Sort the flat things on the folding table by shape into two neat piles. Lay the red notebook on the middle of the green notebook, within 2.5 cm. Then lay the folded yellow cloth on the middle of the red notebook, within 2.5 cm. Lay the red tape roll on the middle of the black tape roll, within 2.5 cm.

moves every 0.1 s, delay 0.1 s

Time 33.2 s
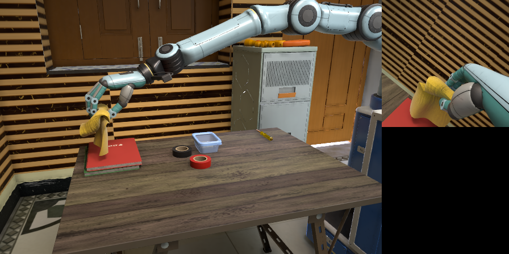C518 R438558452459590484417456465011t519554645i525581648m505583648r485584644l468583630e587489499

R475509500498508502500
R480514500
R486518499
R492515500
R496508499500501501500
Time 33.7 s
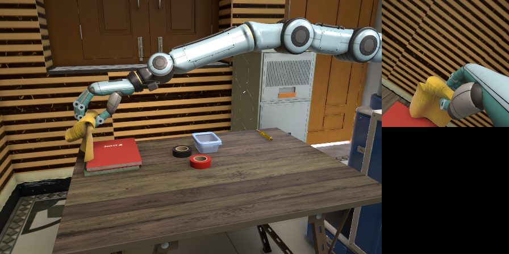C518 R429563452456589485415454473011t518554645i525581648m505583648r485584644l468583630e583504497

hold
hold
R500500500
hold
hold
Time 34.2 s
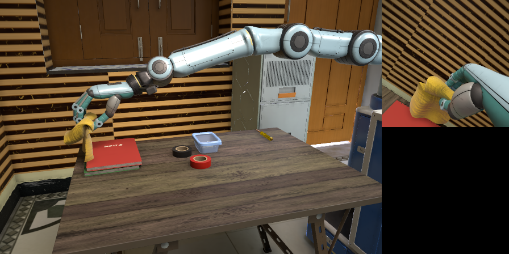C518 R428565452456589486416453473011t518554645i525581648m505583648r485584644l468583630e582508496

hold
R503503501
R505506501501499499500
R509511502502499497500
R513514503503500494500
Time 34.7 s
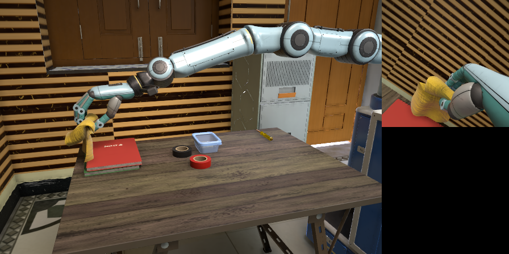C518 R429566452456589486416454473011t518554645i525581648m505583648r485584644l468583630e582506497

R516516504503500490500
R518519505504500487500
R519520507504500486500
R519520507505500486500
R519519507505500486500
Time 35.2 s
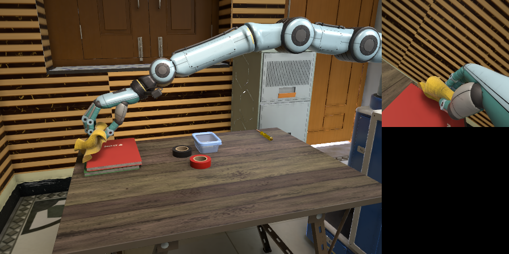C518 R436574454470595490410468471011t518554645i525581648m505583648r485584644l468583630e583503497

R517518506504500487500
R515515505504500488500
R513513504503500490500
R509508503503500493500
R507505502502500495500
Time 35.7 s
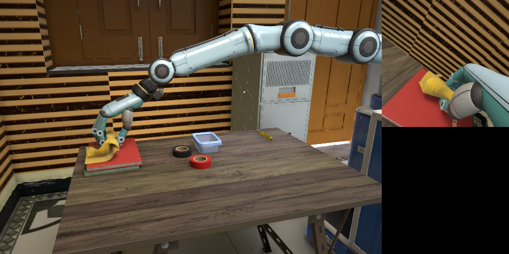C518 R443580457486599495406485469010t519554645i525581648m505583648r485584644l467582630e582505497

R504505502
hold
hold
R501502500
hold
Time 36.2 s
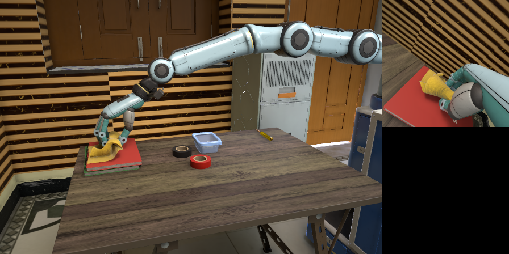C518 R445581457489599497406488469011t519554645i525581648m505583648r485584644l467582630e582506497

hold
R505501501501500497500t500500501i500498501m500503501r500503501l499504500
R510501503501500495500t499474507i500514504m500518503r500516502l499519500
R514500504502500494500t499448505i500531503m500535502r500527502l499531496
R515499505502500493500t500443499i500534499m500530501r501525500l500528494
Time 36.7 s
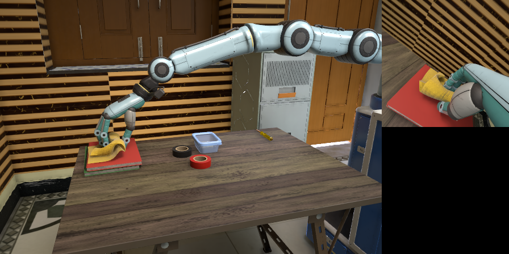C518 R446581458492600497405491469035t518540650i525591652m505594651r485595646l466596631e582505497

R516501505502500493500t500450493i500524497m500524498r500523499l501517494
R515499505502500495500t500468491i500513496r500515498l501508496
R515499505501500496500t500492498m500508498l500506497
R513499504t500504501i500503499r500503499l500503498
R509496503t500508503l500502499
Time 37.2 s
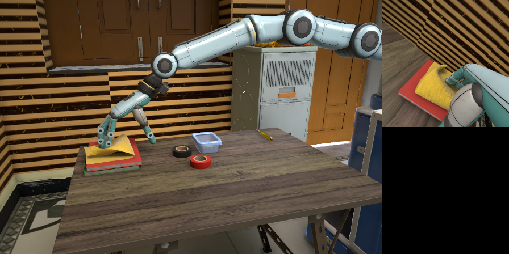C518 R453581460499600500405499469114t518481645i525620650m505628649r485625645l467623623e584497497

R505493501m500499500
R502485501m500498500
R501477500m500497500
R500468500m500498501
R500465500
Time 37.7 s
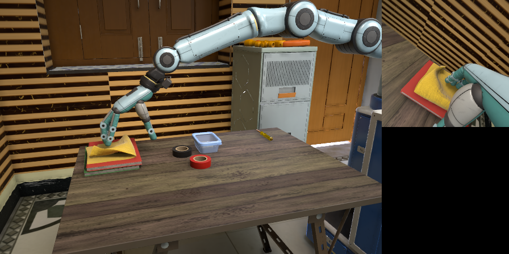C518 R455576461500600500405500469114t518487647i525623649m505626648r485625645l467624622e585491497

R501474500
R501485500m500499500
hold
hold
R500499500
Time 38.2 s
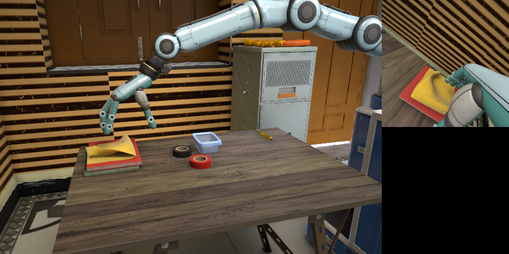C518 R455568461500600500405500469114t518487647i525623649m505625649r485625645l467624622e586486498

hold
hold
R501510500
R502520500
R503528501
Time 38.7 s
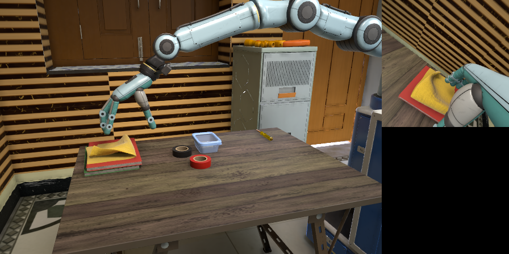C518 R455569461500600500405500469114t518487647i525623649m505625649r485625645l467624622e586487498

R503529501
R502524501
R501520501
R500513500
R498508499
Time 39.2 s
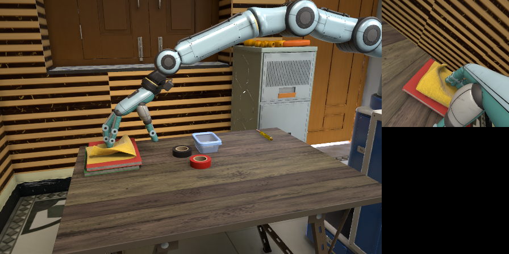C518 R456580461500600500405500469114t518487647i525623649m505625649r485625645l467624622e585490497

R495504498
R492502497
R490501497
R490500497m500501500
R493498498
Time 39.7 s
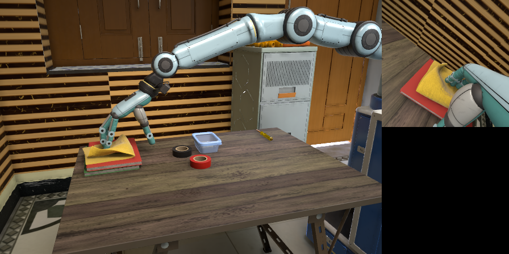C518 R453581460500600500405500469114t518487647i525623649m505624649r485625645l467624622e584496497

R495493498
R498485499
R500477500m500501500
R502471500
R503470501
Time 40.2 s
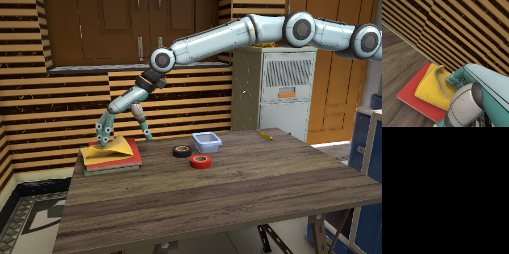C518 R452576460500600500405500469114t518487647i525623649m505625649r485625645l467624622e583499497

R503478501
R502488501
R501495500
hold
hold
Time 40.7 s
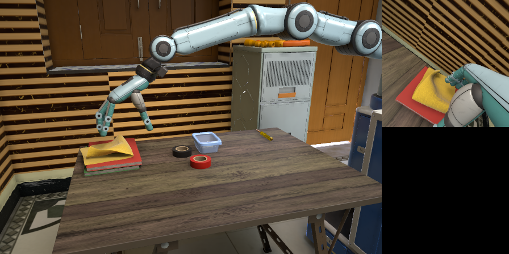C518 R452569460500600500405500469114t518487647i525623649m505625649r485625645l467624622e585493497

R501509499501501500500
R501519498
R501527498
R501528498
R501522499
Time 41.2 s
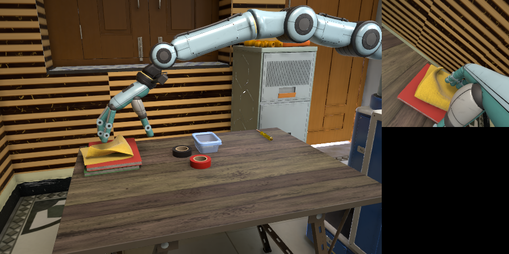C518 R453575459500600501405500470114t518487647i525623649m505625649r485625645l467624622e584495496

R501516499
R501510500
R503506502
R506503505
R509501508m500499500
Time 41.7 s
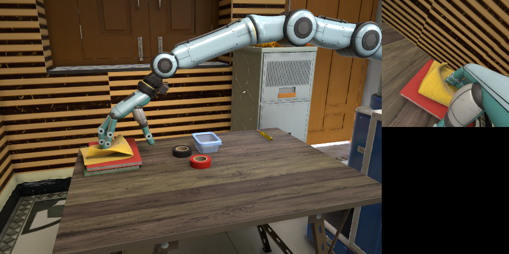C518 R453581459500600501405500470114t518487647i525623649m505626649r485625645l467624622e584498496

R510500509
R510500509
R508497507
R505492505m500498501
R502485503
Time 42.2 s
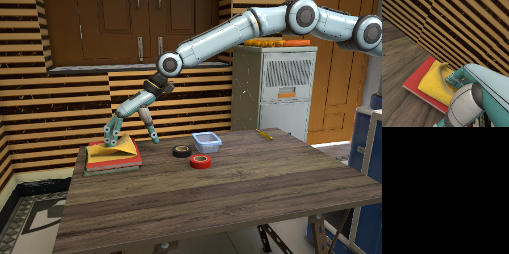C518 R457581463499600501405500470114t518487647i525623649m505625649r485625645l467624622e585489498

R500476501
R500469500m500501500
R500468500
R501476500
hold
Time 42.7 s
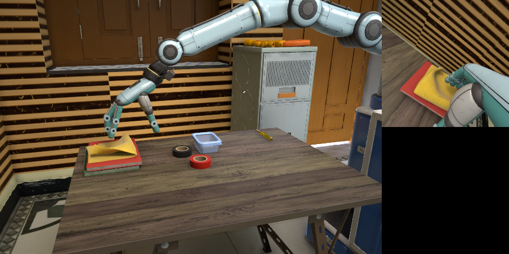C518 R457571463500600501405500470114t518487647i525623649m505625650r485625645l467624622e587484498

R500495500
hold
hold
R514499495500498500500t500501500i500498500m500498499r500498500l500499501
R528498490500496500500t500505501i500495500m500495499r500495500l500496502
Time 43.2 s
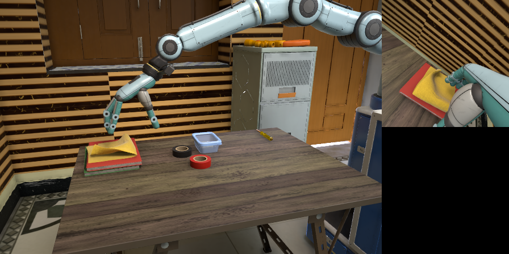C518 R457569463500600501405500470114t518487647i525623649m505625650r485625645l467624622e587482499

R544497484500491500500t500508501i500493500m500492500r500492500l500494503
R552496481500487500500t500509501i500494499m500490501r500490500l500494503
R558498479499483499500t500510500i500495498m500490500r500490500l500495502
R561498479499481499500t500509500i500494499m500495500r500495500l500495502
R562500479499480499500t500504500i500497500m500496500r500495500
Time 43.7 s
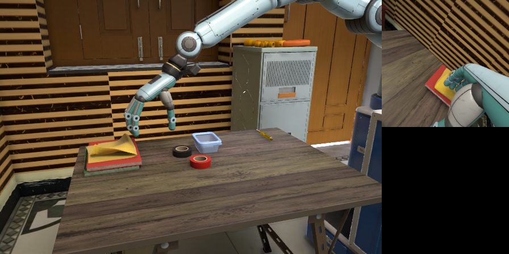C518 R476568456499600500411500455092t518501648i525610649m505611649r485611645l468610628e595465497

R563502478500480499500i500499500m500499500
R561505478500480499500t500506500i500497500m500497500
R559510479500481499500t499500500i500499500m500499500e518476495
R549518482499484499500t500503500i500498500m500498500
R538526486499488499500t500499500i500501500
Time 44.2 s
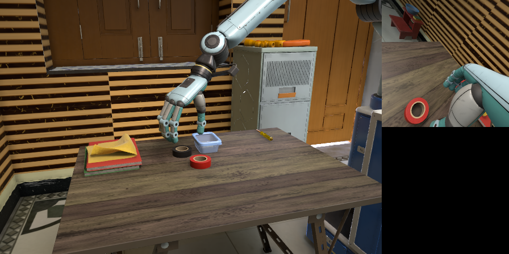C518 R501570448499600501426500432084t518505648i525606649m505608649r485608645l468607629e605451496

R523530492
R512528496
R504519498
hold
hold
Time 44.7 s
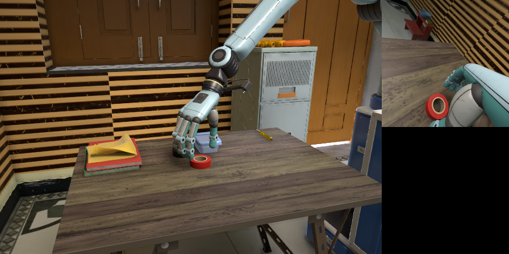C518 R508580445500600500432500427084t518505648i525607649m505607649r485608645l468607629e606452495

hold
hold
R501506500
R501512499
R502516499
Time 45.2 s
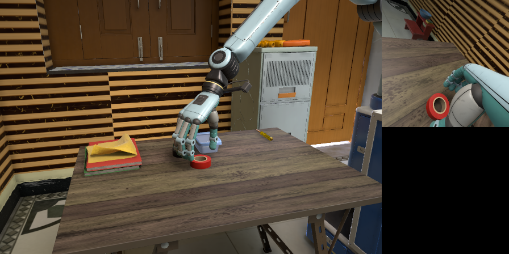C518 R509581445500600500432500427084t518505648i525607649m505607649r485608645l468607629e605453494

R501516499
R501514500
R500512500
R500507500
hold
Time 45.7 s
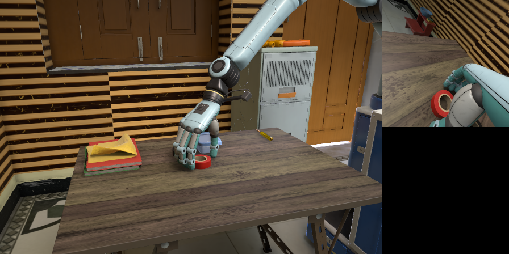C518 R509587445500600500432500427084t518505648i525607649m505607649r485608645l468607629e603457494

R500501500
hold
hold
Rt500502500i500497500m500497500r500496500l499497500
Rt500506500i500493500m500493500r500493500l499493500
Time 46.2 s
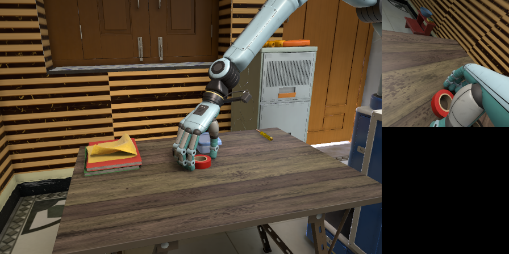C518 R509588445500600500432500427084t518505648i525607649m505607649r485607645l468607630e603457494

Rt500509500i500491500m500490500r500491500l499492500
Rt500510500i500490500m500489500r500490500l500493499
Rt500510500i500490500m500490500r500489500l500493499
Rt500510500i500494500m500495500r500495500l500496500
Rt500498500i500495500m500499500r500495500l500496500
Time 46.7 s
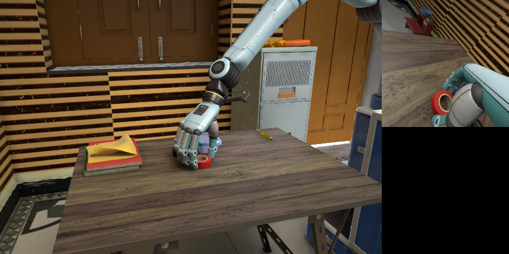C518 R509588445500600500432500427057t518518648i525592649m505593649r485592645l467593630e603457494

Rt500500499i500498500m500498500r500495500l500496500
Rt500507499i500496499m500496499
Rt501516498i500494499m500496499
R500495500t501517498i500493499m500496499
R500486500t501517498i500491499m500493499r500499500l500499500
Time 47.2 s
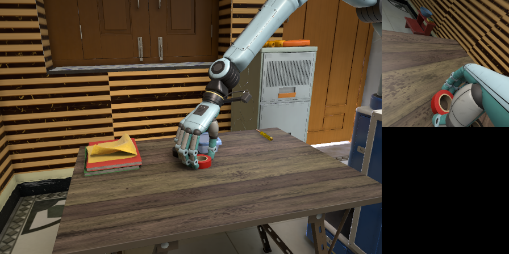C518 R509588445500600500432500427054t518519648i525590649m505592649r485587645l467589630e603457494

R498475502t500516498r500497500l500497500
R495467507
R494469509l500499500
R496480507
hold
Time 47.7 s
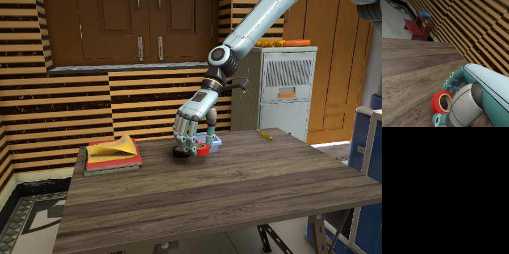C518 R507578446500600500432500427054t518520648i525590649m505592650r485584645l467587630e605452495

hold
hold
hold
R496497505501492500500
R492495510501485500500
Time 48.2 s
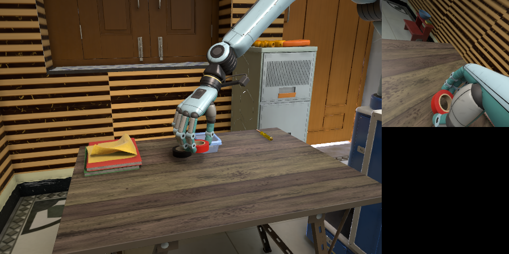C518 R507577447500600500432500426054t518520648i525590649m505592650r485584645l467587630e606451496

R489494515500480500500
R489495517500478500500
R488496518500477500500
R488496518500477500500
R488498518500477500500
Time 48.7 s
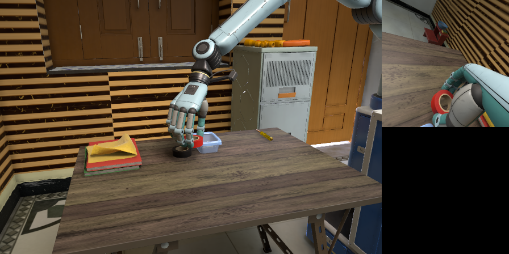C518 R503575453500600501456501410054t518520648i525590649m505592650r485584645l467587630e601456501

R488499518500477500500
R488500518500477499500
R488501518500477499500
R489505518500478499500
R490509516500479500500
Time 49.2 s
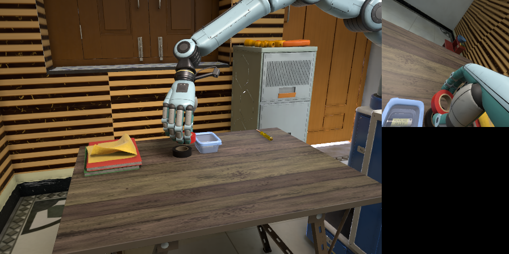C518 R498574460500600501488501401054t518520648i525590649m505592650r485584645l467587630e594466506

R492515513500484500500
R494519510500490500500
R496519505
R498516502
R499510500
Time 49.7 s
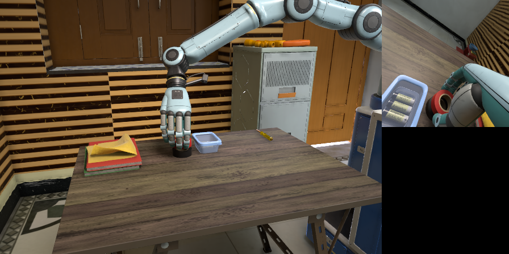C518 R495581465500600501506501400054t518520648i525590649m505592650r485584645l467587630e587479508

R500506500
hold
hold
hold
hold
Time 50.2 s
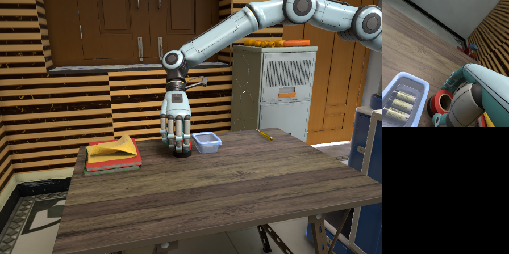C518 R495583465500600501506501400054t518520648i525590649m505592650r485584645l467587630e587481508

Rt500508499i499495499m500496499
Rt501500500i500499500m500499500
Rt500499500i500501500m500501500r500501500l500501500
hold
Rt499500500i500501500m500502500r500502500l500502500
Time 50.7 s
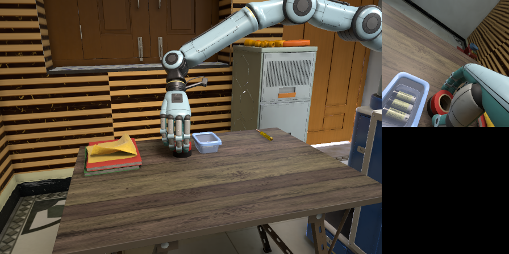C518 R495583465500600501506501400057t519517648i525591649m505593650r485584645l467587630e587481508

Rt500499500i500501500r500502500l500502500
Rt500495500i500505500m500505500r500505500l500505500
Rt500493500i500508500m500507500r500512500l501508500
Rt500492500i500510500m500509500r500515500l500515500
Rt500491500i500510500m500510500r500516500l500516499
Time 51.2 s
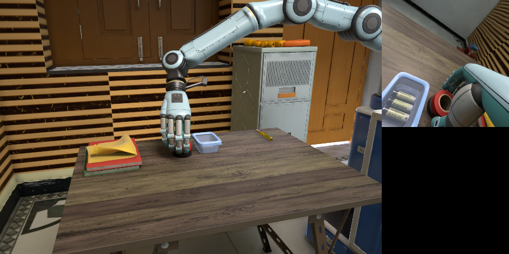C518 R495583465500600501506501400070t518512648i525598649m505599650r485594645l468595630e587481508

Rt500491500i500510500m500509500r500513500l500513498
Rl500506498
hold
hold
R501495500
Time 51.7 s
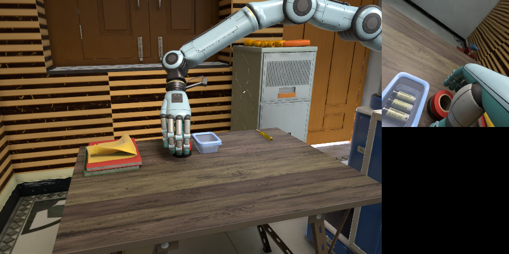C518 R495583465500600501506501400091t518502648i525610649m505610650r485610645l468609629e587481508

R500486500
R501475501
R502465501
R507458502
R513451504
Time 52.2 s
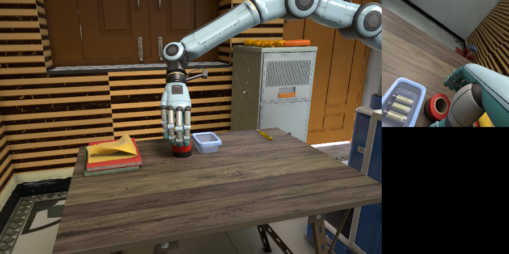C518 R495575465499600501506501400091t518501648i525610649m505610650r485610645l468609629e588477508

R519451505
R524455507
R525463507
R523470507
R517480505
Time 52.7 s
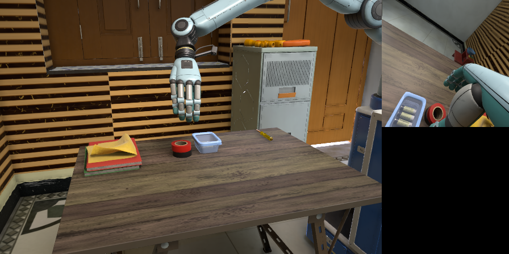C518 R503557467499600501506501400091t518501648i525610649m505610650r485610645l468609629e596460510

R510489503
hold
hold
hold
hold
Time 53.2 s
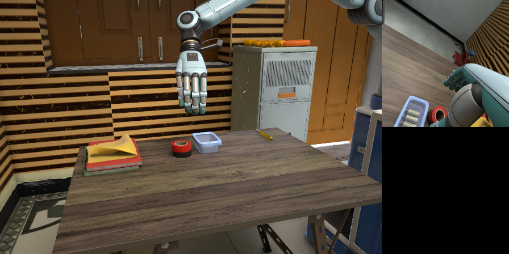C518 R507553468499600501506501400091t518501648i525610649m505610650r485610645l468609629e600454511

hold
hold
hold
hold
hold
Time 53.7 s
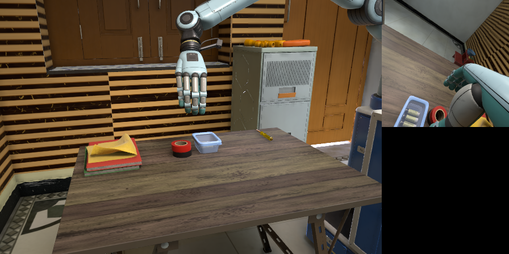C518 R507553468500600501506501400091t518501648i525610649m505610650r485610645l468609629e600454511

hold
hold
hold
hold
hold
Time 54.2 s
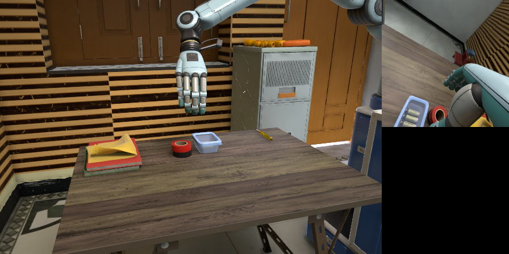C518 R507553468500600501506501400091t518501648i525610649m505610650r485610645l468609629e600454511

hold
hold
hold
hold
hold
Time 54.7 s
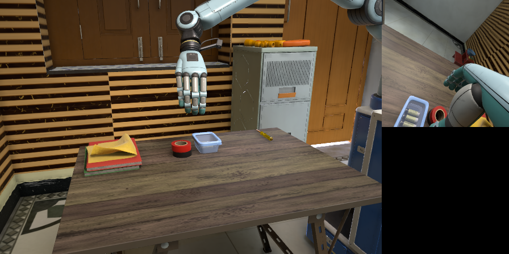C518 R507553468500600501506501400091t518501648i525610649m505610650r485610645l468609629e600454511

done
